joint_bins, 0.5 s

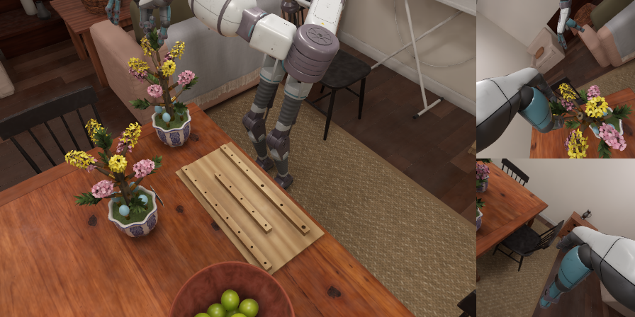R joints -23 67 43 130 65 -73 24, 469 -504 1114, 0 0 -100, 100 0 0, 119, tips 21 -14 152, 30 130 154, 6 130 155. L joints 99 37 -74 116 83 -67 -5, 593 -49 1252, 26 5 -97, -17 98 0, 22, tips 21 -28 153, 23 -85 154, 9 -54 83. Torso joints 550. Base. Camera 1083 948 1866, -42 -50 -76, -75 66 -1

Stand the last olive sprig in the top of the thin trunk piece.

128 128 128 128 128 128 128 255 128 128 128 128 128 128 128 128 128 125 128 125 128 123 129 128 15 128 128 128 128 128 128 128 128 128 128 128 128 128
